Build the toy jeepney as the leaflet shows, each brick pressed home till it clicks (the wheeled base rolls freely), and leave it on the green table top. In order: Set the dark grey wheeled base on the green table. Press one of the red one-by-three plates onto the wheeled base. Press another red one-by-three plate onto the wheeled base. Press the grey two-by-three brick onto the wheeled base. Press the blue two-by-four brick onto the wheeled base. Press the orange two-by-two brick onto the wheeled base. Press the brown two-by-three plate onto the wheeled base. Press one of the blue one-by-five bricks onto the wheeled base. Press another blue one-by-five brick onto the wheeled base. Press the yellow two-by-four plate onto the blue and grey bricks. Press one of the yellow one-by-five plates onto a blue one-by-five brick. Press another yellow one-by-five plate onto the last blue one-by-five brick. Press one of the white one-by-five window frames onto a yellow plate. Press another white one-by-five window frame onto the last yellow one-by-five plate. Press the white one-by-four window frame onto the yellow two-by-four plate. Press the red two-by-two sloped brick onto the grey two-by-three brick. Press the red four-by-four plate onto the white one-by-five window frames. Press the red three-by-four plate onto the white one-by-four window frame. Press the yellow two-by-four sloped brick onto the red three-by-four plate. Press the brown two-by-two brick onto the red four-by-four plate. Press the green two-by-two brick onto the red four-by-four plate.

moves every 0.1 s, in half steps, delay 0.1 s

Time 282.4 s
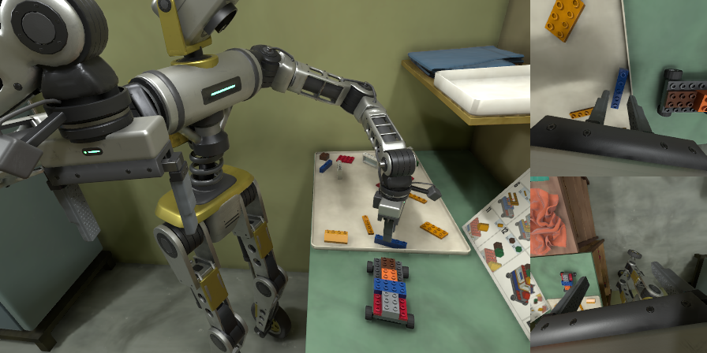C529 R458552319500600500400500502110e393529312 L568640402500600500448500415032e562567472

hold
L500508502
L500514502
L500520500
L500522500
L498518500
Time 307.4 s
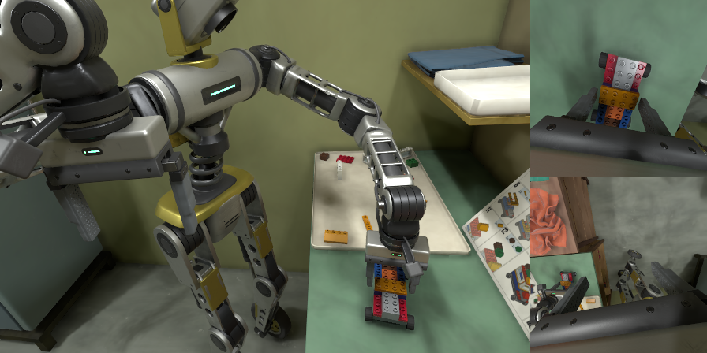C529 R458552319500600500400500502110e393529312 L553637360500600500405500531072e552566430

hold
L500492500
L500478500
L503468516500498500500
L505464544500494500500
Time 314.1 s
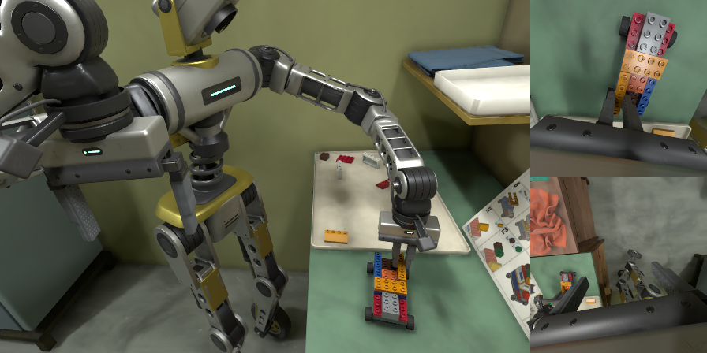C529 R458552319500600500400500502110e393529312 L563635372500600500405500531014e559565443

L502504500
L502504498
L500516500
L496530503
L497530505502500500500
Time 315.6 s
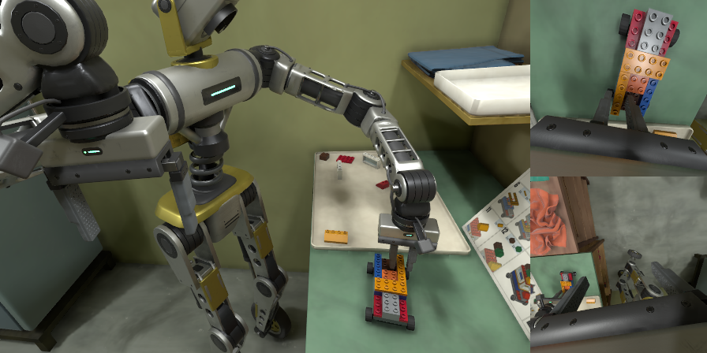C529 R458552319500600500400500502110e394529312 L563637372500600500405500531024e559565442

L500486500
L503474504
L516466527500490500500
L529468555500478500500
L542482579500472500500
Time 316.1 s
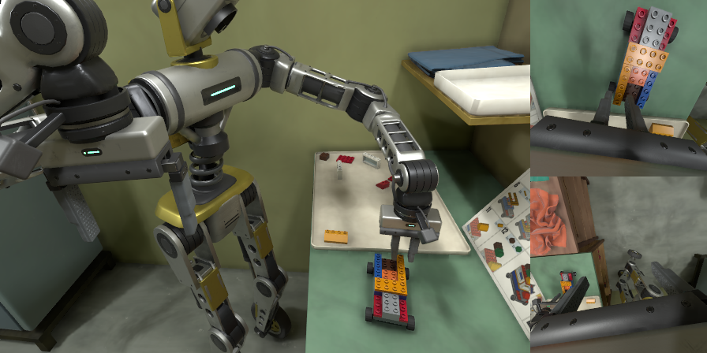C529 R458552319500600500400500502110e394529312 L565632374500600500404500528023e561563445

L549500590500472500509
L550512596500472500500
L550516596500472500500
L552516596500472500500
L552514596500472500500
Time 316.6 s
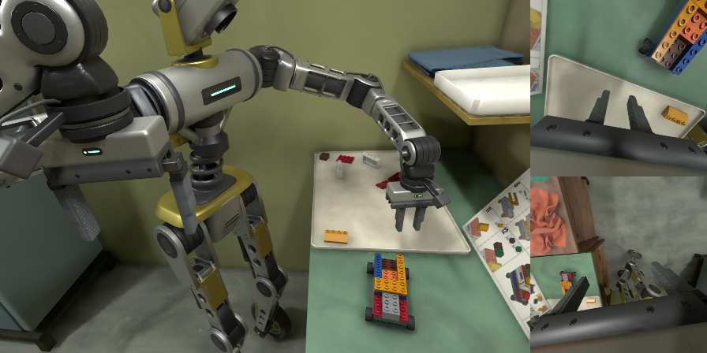C529 R458552319500600500400500502110e393529312 L579632401500600500400500500032e565561468

L550514596500472502500
L550514596500472502500
L550516596500472500500
L552516596502472500500
L550516596502472500500
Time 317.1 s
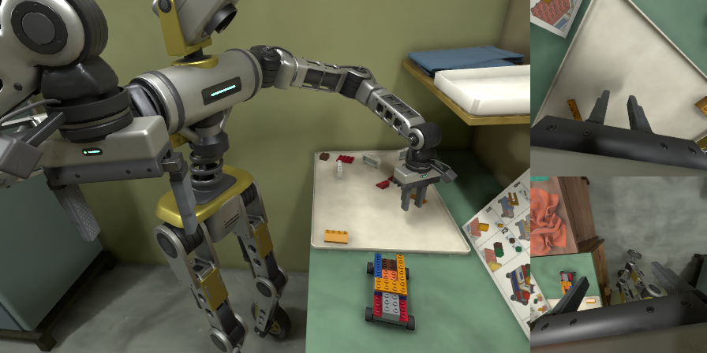C529 R458552319500600500400500502110e393529312 L592636426500600500404500474032e563559487

L551514594500472500500
L546512587500472500500
L542510575500472498500e493486526
L530510559500476500500
L522506540500480500500
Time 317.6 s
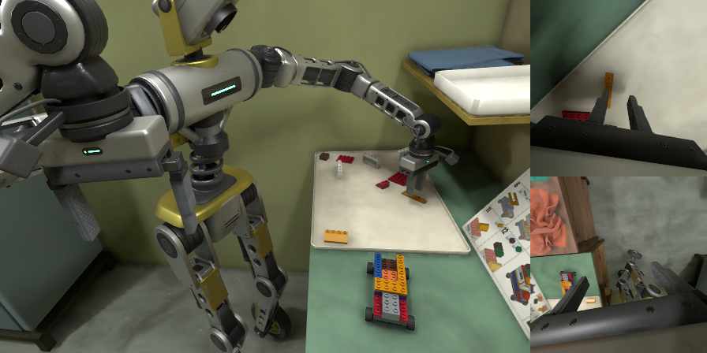C529 R458552319500600500400500502110e393529312 L604639448500600500412500452032e560556498

L510504520500488500500
hold
hold
hold
L498510498502498500500
L498522498
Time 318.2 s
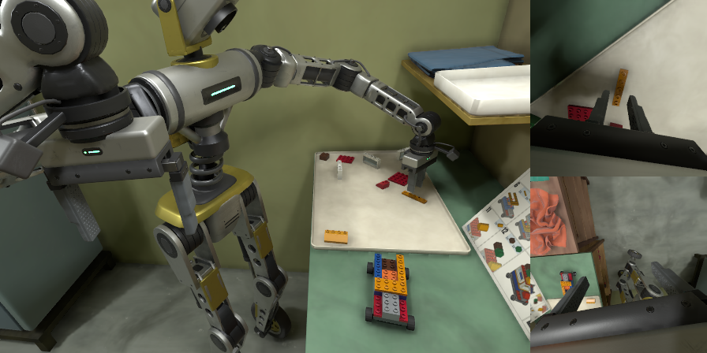C529 R458552319500600500400500502110e393529312 L606640453500600500418500443032e559556499

L500532500
L500534500
L500528500
L500516500
L500506500
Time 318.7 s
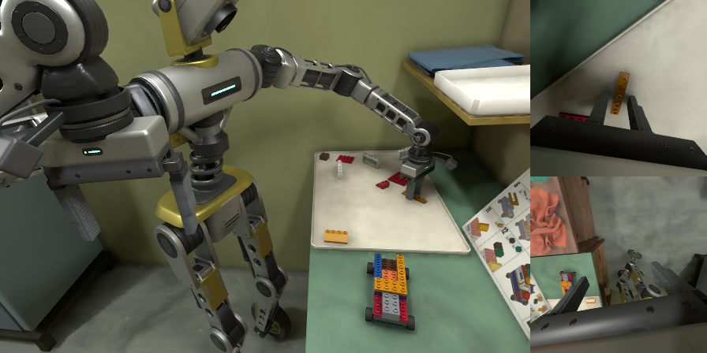C529 R458552319500600500400500502110e393529312 L606648453500600501418500443032e559559496

hold
L500500500
L500500500500500500468
hold
hold
hold
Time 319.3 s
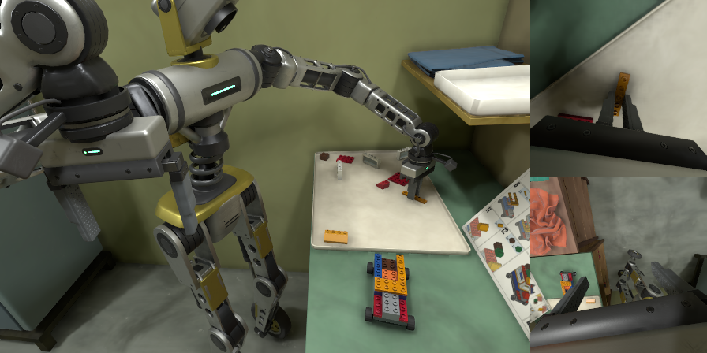C529 R458552319500600500400500502110e393529312 L606648453500600501418500443014e559560496

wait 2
L500484500
L497468496
L485454478500510500500
L471452455500520500500
L456462435500524500500
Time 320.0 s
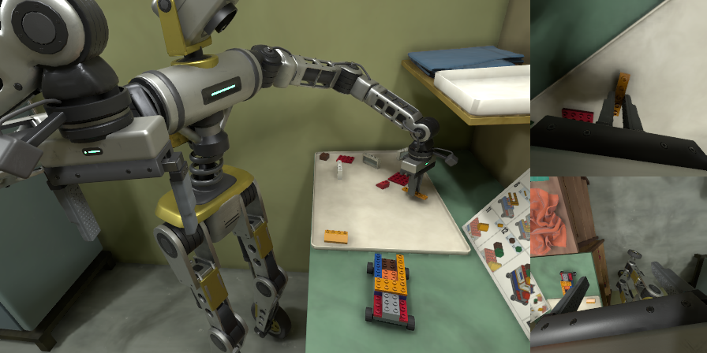C529 R458552319500600500400500502110e393529312 L606644452500600500418500443014e559557498

L446476423500526500500
L441486418500526500500
L442488416500526500500
L442488416500526502500
L440488416500526502500
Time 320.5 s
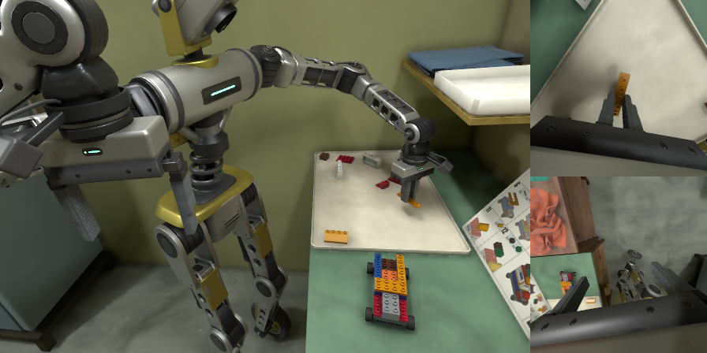C529 R458552319500600500400500502110e393529312 L591635431501600500406501466014e561557493

L441488418498524500500
L442488416498524500500
L442488416500526500500
L442488416500526500500e509504431
L441488418500524500500
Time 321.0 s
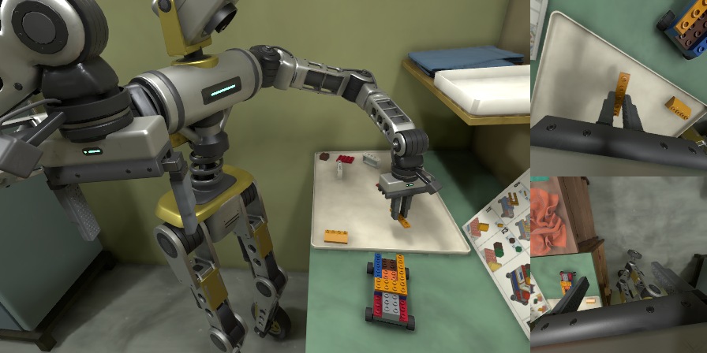C529 R458552319500600500400500502110e393529312 L575632409500600500401500489014e564561478

L441488418500524500500
L442490416500526500500
L443490418500526500500
L446496423498524500500
L454506434498524500500
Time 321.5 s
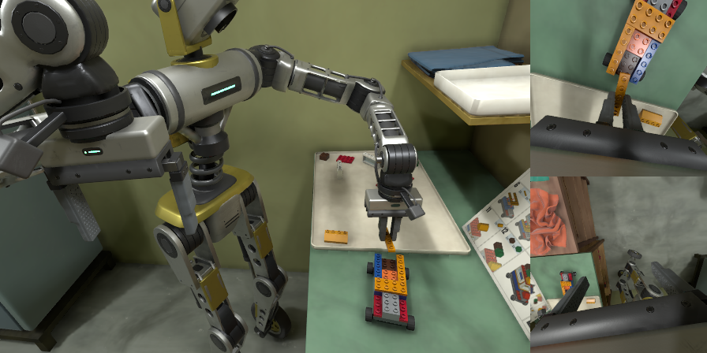C529 R458552319500600500400500502110e393529312 L561629388500600500401500511014e564562457

L469518455500522500500
L483524475500520500500
L492520489
L498512498
L500506500500500500500
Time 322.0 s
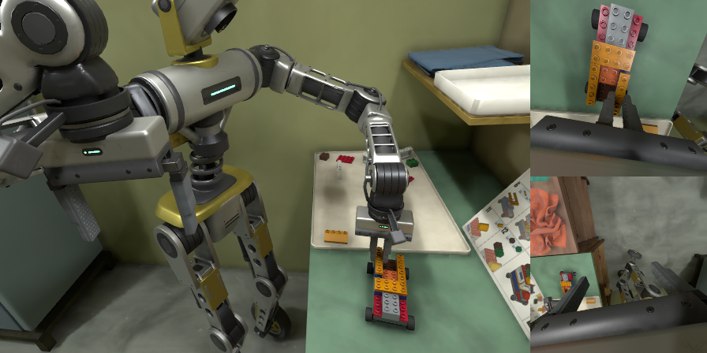C529 R458552319500600500400500502110e393529312 L552633375500600500405500530014e560565446

hold
L500500500
hold
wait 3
L500504500
L502508500
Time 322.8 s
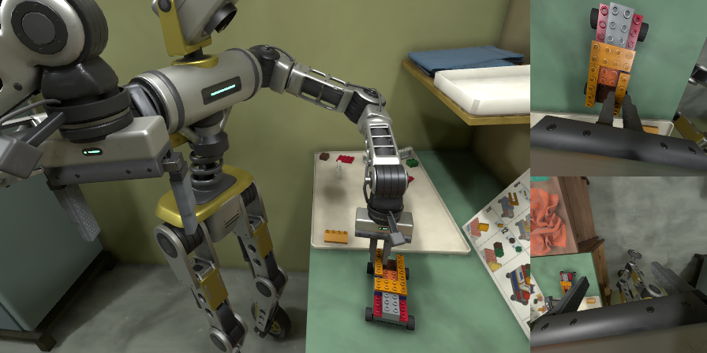C529 R458552319500600500400500502110e393529312 L552634376500600500405500530014e560565446

L500508498
L497504496
hold
L500504500
L504504499
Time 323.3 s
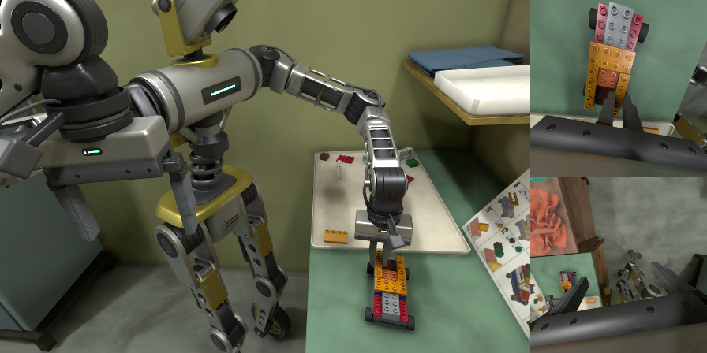C529 R458552319500600500400500502110e393529312 L552635375500600500405500530014e560566445

L504506499
L500518500
L496530503
L497528505
L497526507
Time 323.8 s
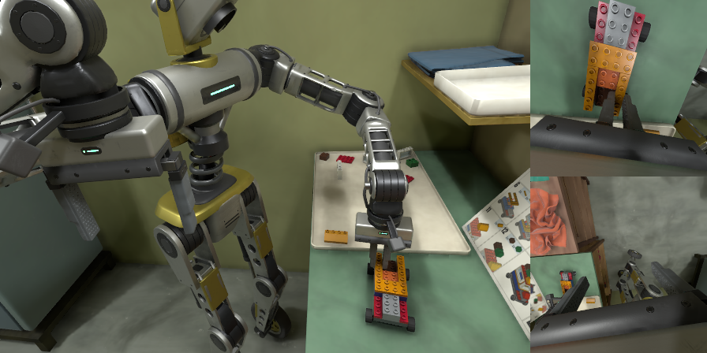C529 R457552319500600500400500502110e393529312 L552636374500600500405500530014e559566445

L499516506
L501506506
L501504504
hold
hold
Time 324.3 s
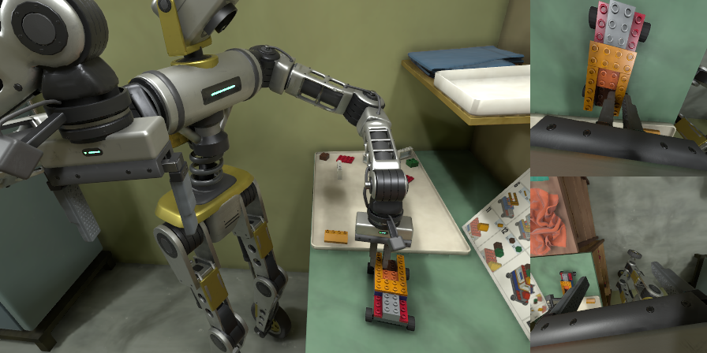C529 R458552319500600500400500502110e393529312 L552636375500600500405500530014e559566445

hold
L500502502500500502510
L500502502500500502509
hold
hold
L500494500
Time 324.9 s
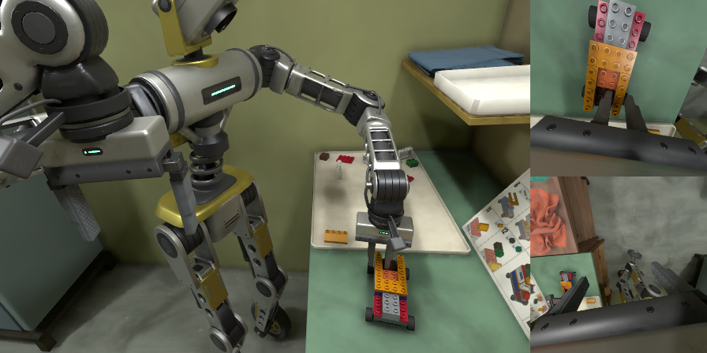C529 R458552319500600500400500502110e393529312 L552637375499600500405499530023e559566445

L500480500
L501468516
L501462545500498500500
L502468573500496500500
L504484593500496500500
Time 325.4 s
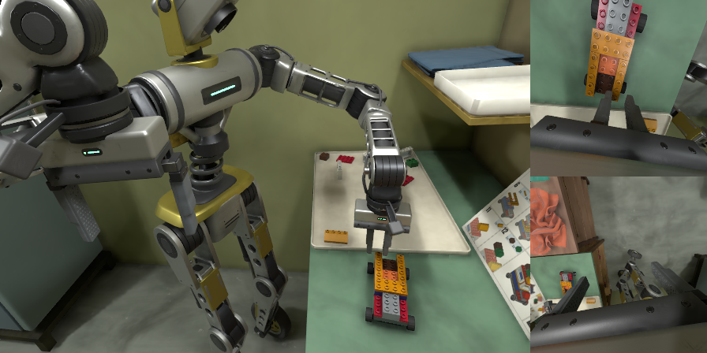C529 R458552319500600500400500502110e393529312 L552630381500600500404500530023e562564450

L505500605502498500509
L503506609502498500500
L503506607500496500500
L503506607
L503506607500498502500
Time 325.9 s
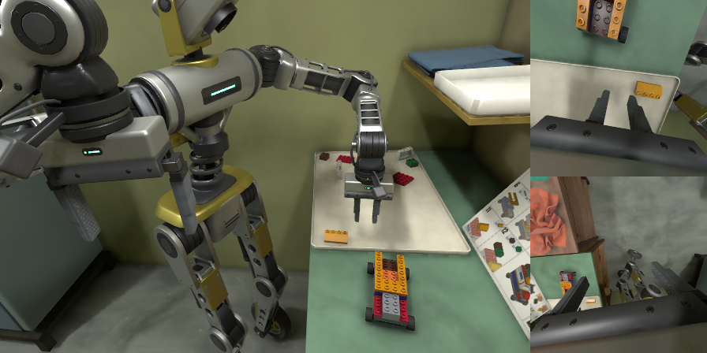C529 R458552319500600500400500502110e393529312 L553629410500600500404500526032e564561477

L505508607502498502500
L505508607502496500500
L503506607
L503506607500496500500
L505506605
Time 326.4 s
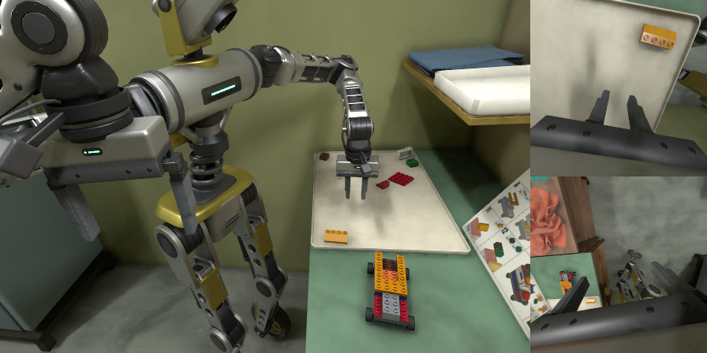C529 R458552319500600500400500502110e393529312 L554631436500600500403500524032e557553504

L505506607
L505506607500498500500
L505506607500496500500
L505506607500496502500
L503506607502496502500
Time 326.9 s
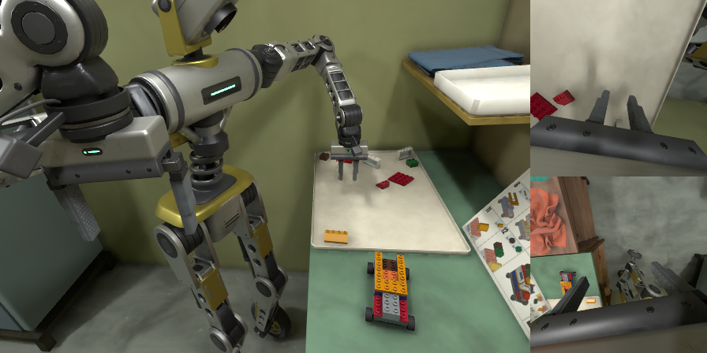C529 R458552319500600500400500502110e393529312 L556632464500600500402500522032e542539524

L503508607502496500500e444454536
L504508601
L506508593500498500500
L503508577500496500500
L503508555
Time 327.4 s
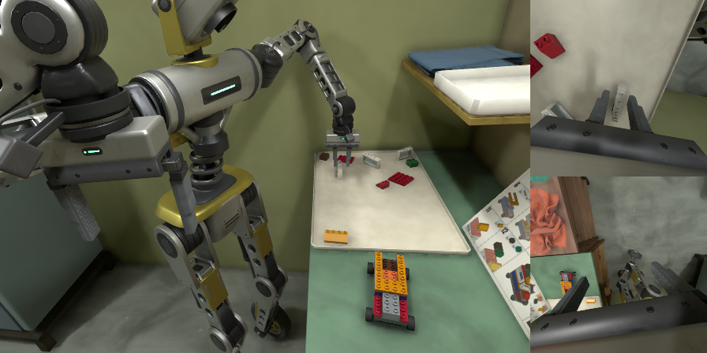C529 R458552319500600500400500502110e393529313 L557634492500600500402500519032e529527533

L500506533
hold
L500500502
hold
hold
L500518498
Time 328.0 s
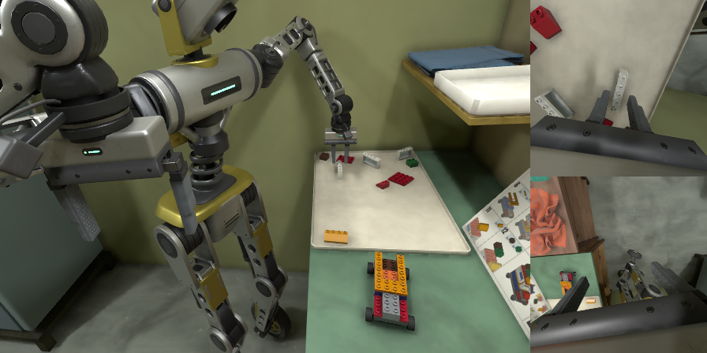C529 R458552319500600500400500502110e393529313 L557636500500600500402500518032e526525534

L500534498
L500548500
L500550500
L500538500
L500524500
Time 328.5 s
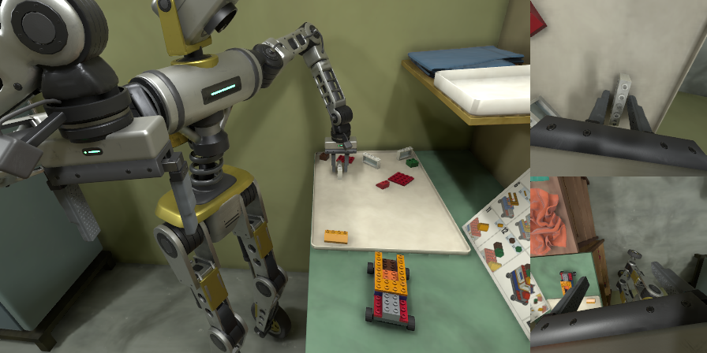C529 R458552319500600500400500502110e393529313 L557646500500600500402500518032e532530531

hold
hold
hold
L500500500500500500468
hold
hold
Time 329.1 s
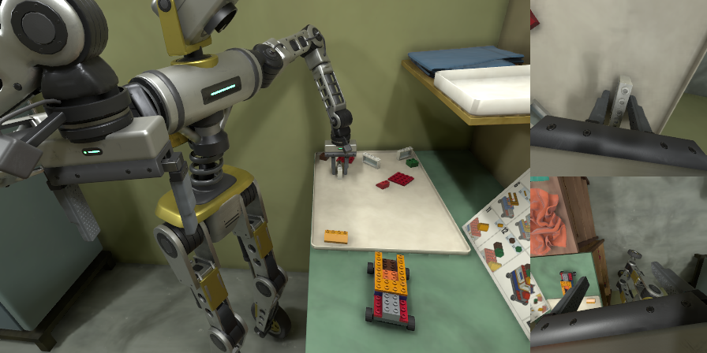C529 R458552319500600500400500502110e393529313 L557648500500600500402500518032e534532530

hold
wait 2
L500484500
L499466496
L501456473
L503454444500502500500
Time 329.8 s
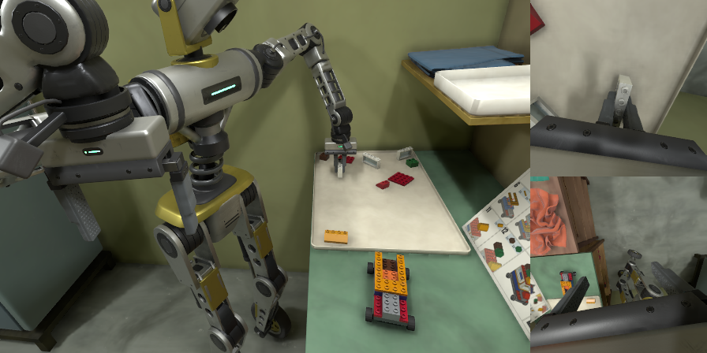C529 R458552319500600500400500502110e393529312 L557644500500600500402500518014e532529531

L504466420
L505478403500502500500
L506488397500504500500
L506490397
L506492395500504500500
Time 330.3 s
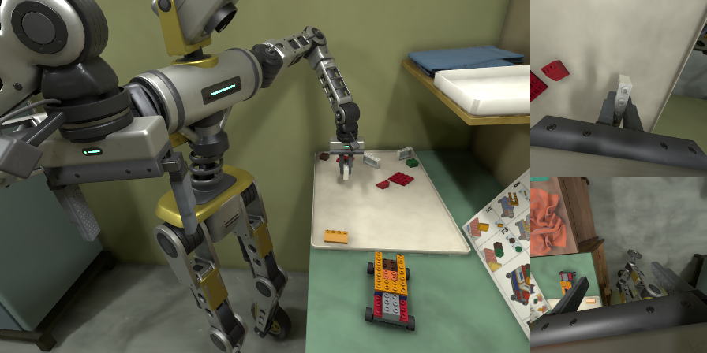C529 R458552319500600500400500502110e393529313 L558636478500600500402500520014e537534529

L506492395
L506490397498502500500
L506490397498502500500e553542436
L506492397500504500500
L504492397
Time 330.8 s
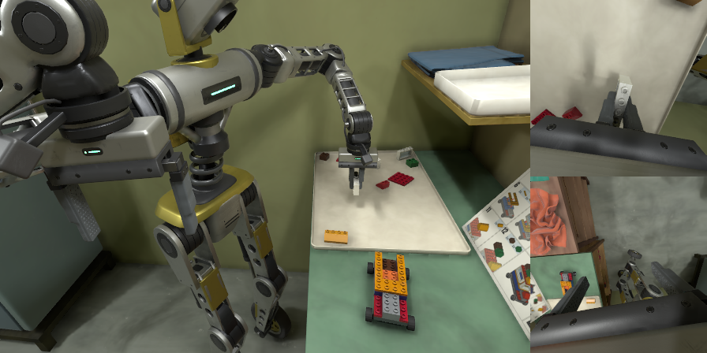C529 R458552319500600500400500502110e393529312 L559634450500600500402500522014e551547515

L504492395500502500500
L506490395500504498500
L506490397
L504492397498502500500
L506492397498502500500
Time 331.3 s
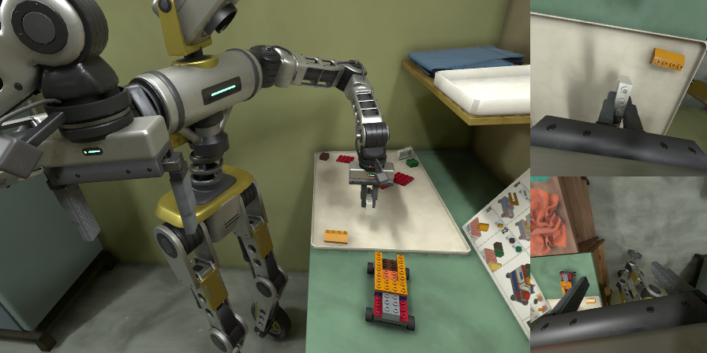C529 R458552319500600500400500502110e394529312 L561631422500600501403500525014e562557492

L506490397500504500500
L504490397e510504396
L504490395500502498500e502502400
L506492397498504498500
L506494399
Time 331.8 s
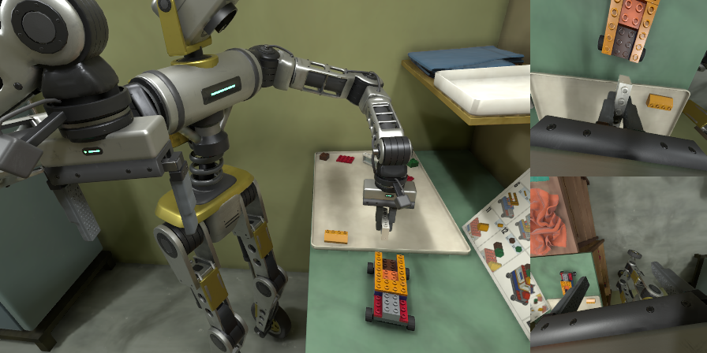C529 R458552319500600500400500502110e393529312 L562629394500600501404500527014e565560465

L506500405
L502510418500502500500
L503518444500504500500
L502522469
L502518489
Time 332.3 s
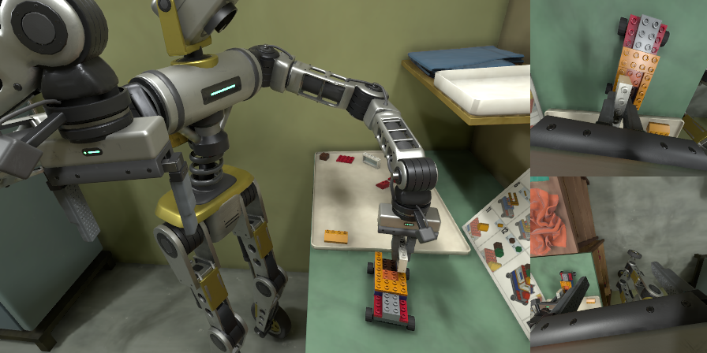C529 R458552319500600500400500502110e393529313 L563630372500600501405499530014e560561442

hold
L500500500
hold
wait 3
L500502500
L500504502500502500500
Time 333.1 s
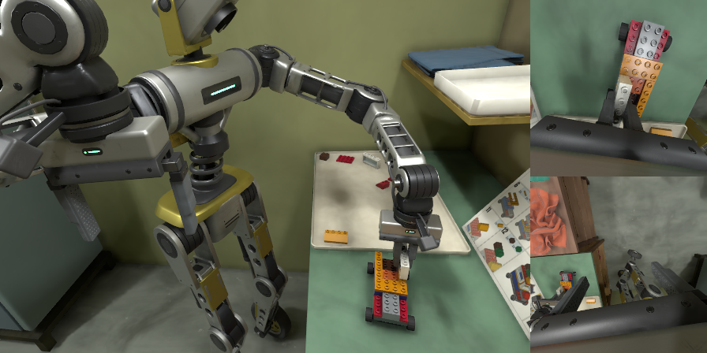C529 R458552319500600500400500502110e393529313 L563632370500600500405500531014e559562441

L500506502
L500508500
L502506500
L502504500
L500518500
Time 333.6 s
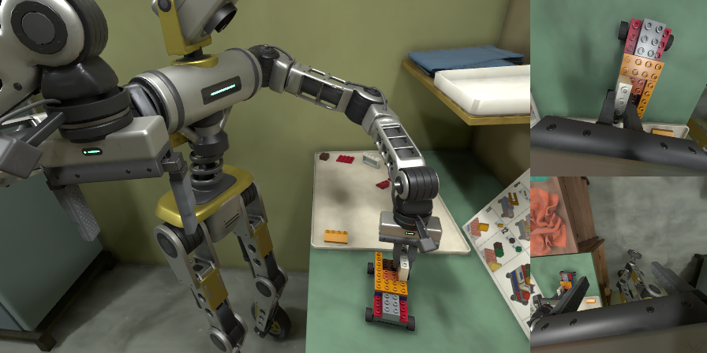C529 R458552319500600500400500502110e393529313 L563634370500600500405500531014e559563440

L496530501
L497530505
L497526507
L499516506
L501506504
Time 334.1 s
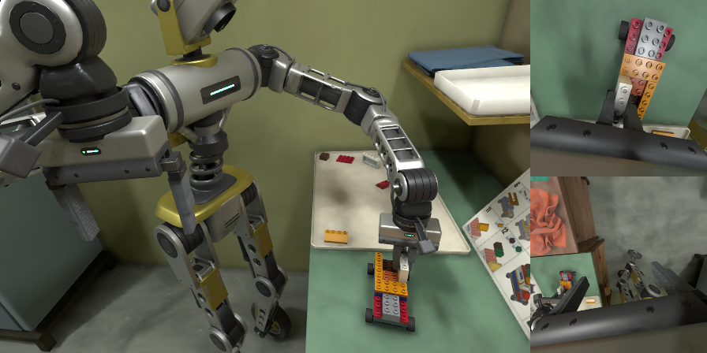C529 R457552319500600500400500502110e393529313 L563634370501600500405501531014e558563440

L501504504
hold
hold
hold
hold
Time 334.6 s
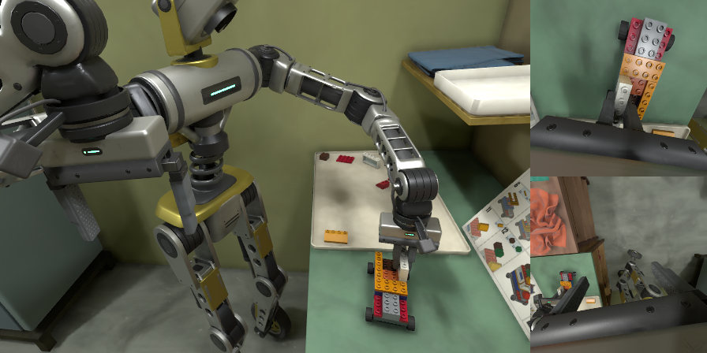C529 R458552319500600500400500502110e393529313 L563634370500600500405500531014e559563440

L500500500
hold
hold
hold
L500500500500500500510
L500500500500500500508
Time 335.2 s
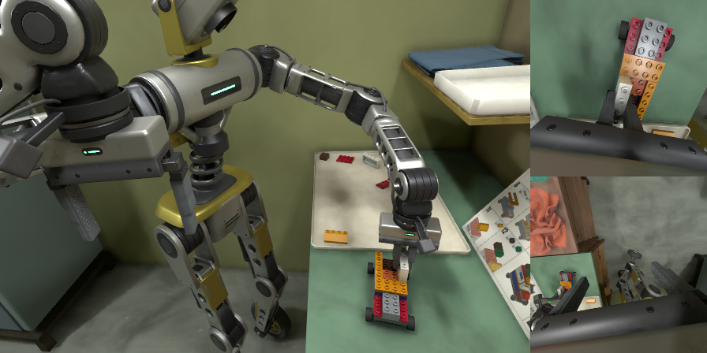C529 R458552319500600500400500502110e393529312 L563634370500600500405500531014e559563440

hold
L500488500
L500474500
L500456500
L500442502
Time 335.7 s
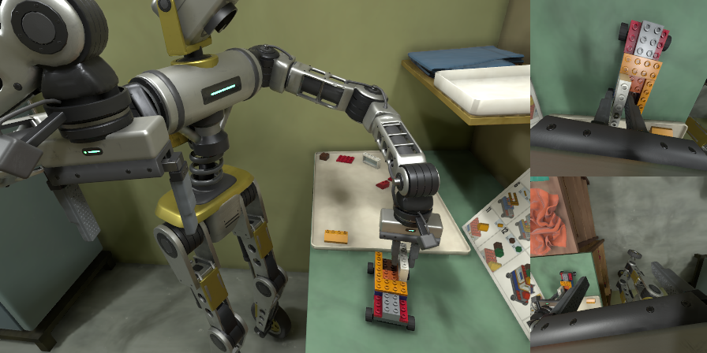C529 R458552319500600500400500502110e393529312 L563631370500600500405500531022e559562441

L505444524500494500500
L511456553500488500500
L516478580500484500500
L519496594500482502500
L518508602502484502500
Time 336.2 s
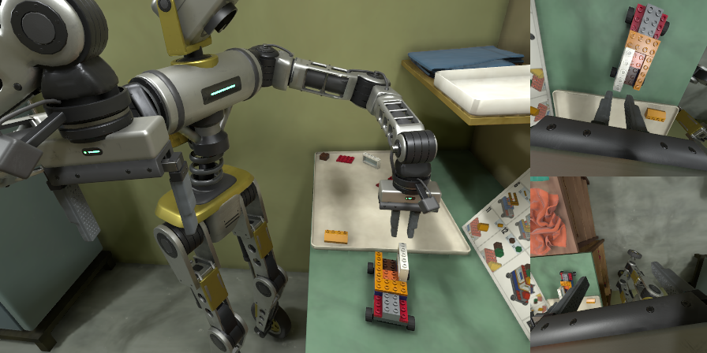C529 R458552319500600500400500502110e393529313 L566620383501600500403501523022e565557452

L518510602502484500509
L518514602500484500500
L520514602500484502500
L521512604500484502500
L518512602500484500500
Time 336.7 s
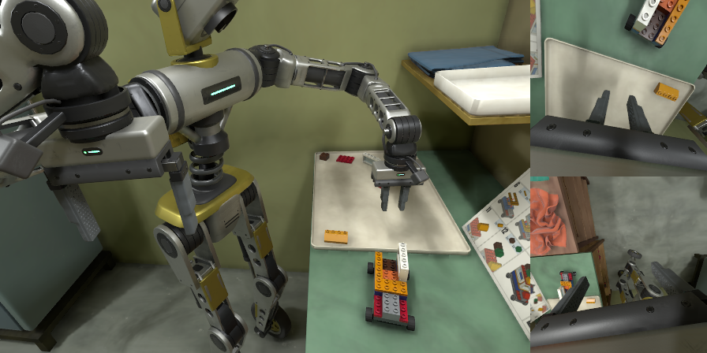C529 R458552319500600500400500502110e393529313 L570622408500600500400500509031e566556479

L518512602502484500500
L520512602502484500500
L520512602500484500500
L520512602500484500500
L518512602500484500500
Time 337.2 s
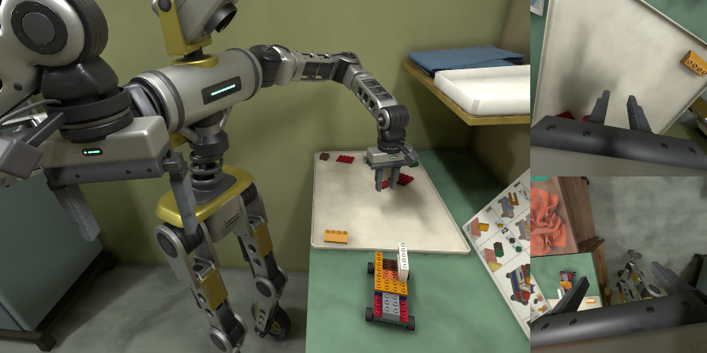C529 R458552319500600500400500502110e393529313 L576626438500600500400500492031e558551503

L520512602500482500500
L521512604500484500500
L521514604500484500500
L518514602500484502500
L520512602500484500500
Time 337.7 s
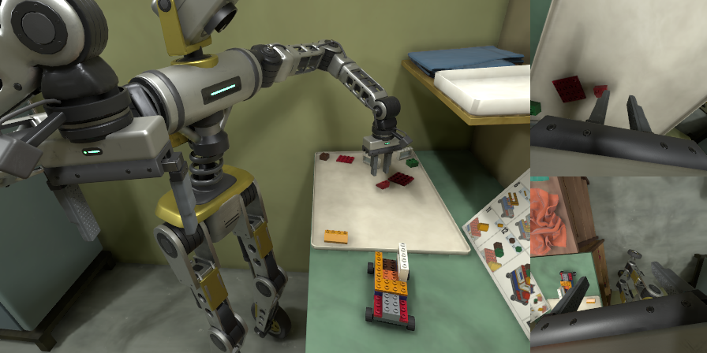C529 R458552319500600500400500502110e393529313 L582629466500600500403500477031e547543519

L520512602502484500500
L518512602502484500500
L518512602500484500500
L520512602500484500500
L519512596500484500500
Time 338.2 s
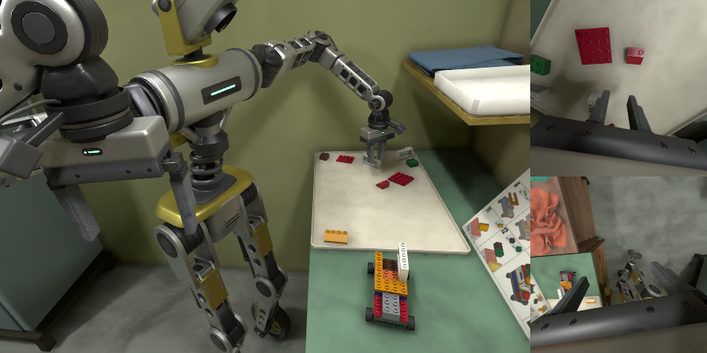C529 R458552319500600500400500502110e393529313 L587633494500600500407500463031e539536527

L517512586500484500500
L513512567500484500500
L507510546502486500500
L505506524502492500500
hold
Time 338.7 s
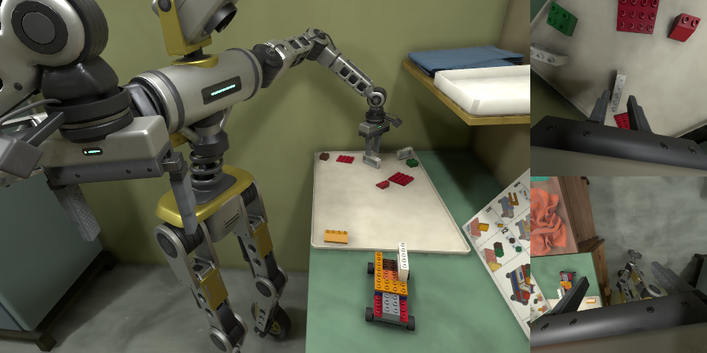C529 R458552319500600500400500502110e393529313 L590635512500600500413500450031e538534528

hold
L500516500
L500534502500498500500
L500548502
L500552500
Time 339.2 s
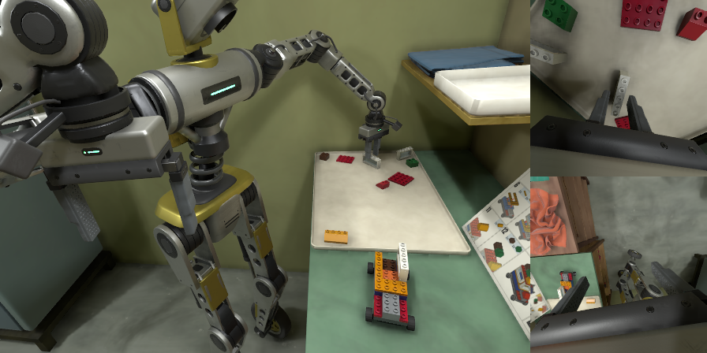C529 R458552319500600500400500502110e393529313 L591640513500600500414500449031e539536527

L500540500
L498524500
L500510500
hold
hold
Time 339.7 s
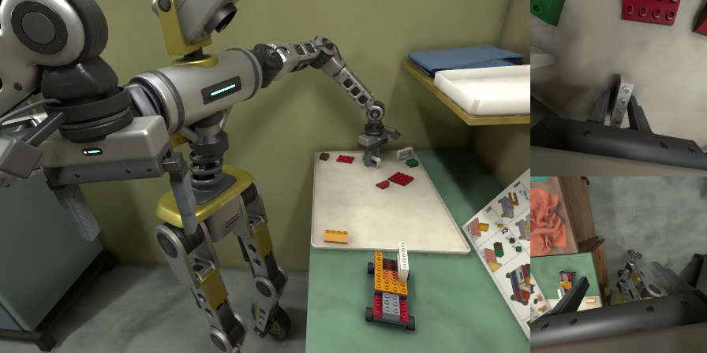C529 R458552319500600500400500502110e393529313 L590648513500600500414500449031e542540524

L500498500500500500468
hold
hold
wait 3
L500484500
L499466494
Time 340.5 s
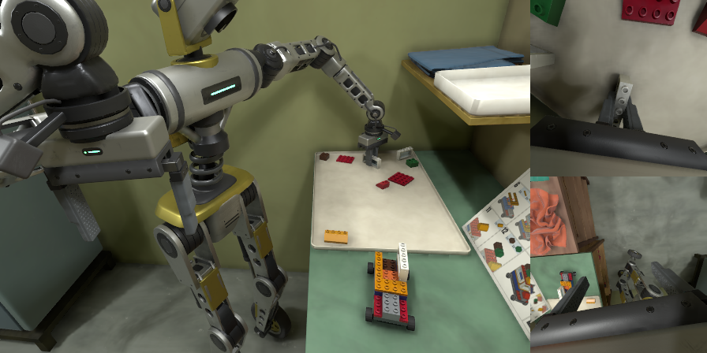C529 R458552319500600500400500502110e393529313 L590648513500600500414500449014e542540524

L492452471500508500500
L485450444500514500500
L478460419500518500500
L473472403500518500500
L471480396500518500500
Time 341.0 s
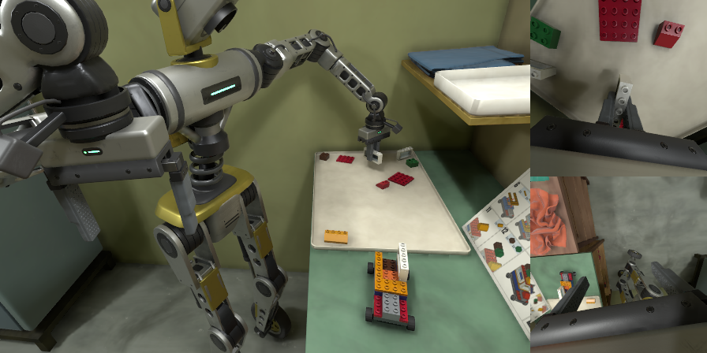C529 R458552319500600500400500502110e393529312 L588638504500600500411500455014e539535527

L471484394498516502500
L471486394498516502500
L471486396500518500500
L471484394500518500500
L471484394500518500500e538528464
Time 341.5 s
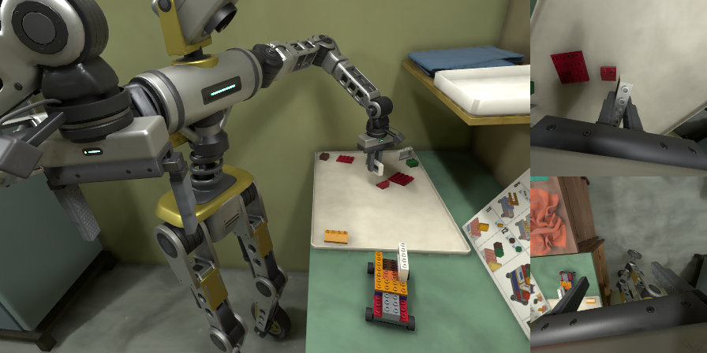C529 R458552319500600500400500502110e393529312 L580633476500600500405500470014e543540523

L471484396500518500500e542528453
L471484396500518500500e542530447
L469486394498516502500e543532438
L471484394498516500500
L471484394500518500500
